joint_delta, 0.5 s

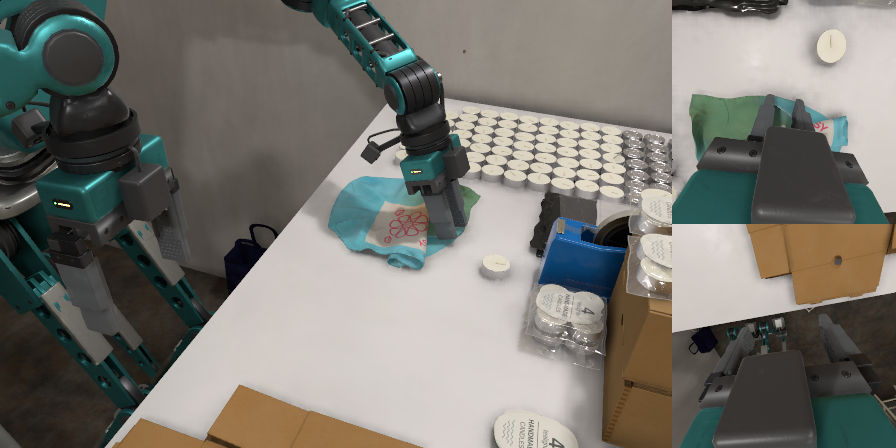R joints 88 60 -81 112 -93 94 -129, 433 -265 176, 9 -1 -100, 0 -100 1, 94. L joints 79 25 -99 64 73 -54 35, 634 156 19, 38 -8 -92, -19 -98 0, 28. Torso joints 104. Camera 747 -584 527, -30 76 -57, 93 37 1

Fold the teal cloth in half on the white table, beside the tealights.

R500499500499500500500500 L492462509418499492536500
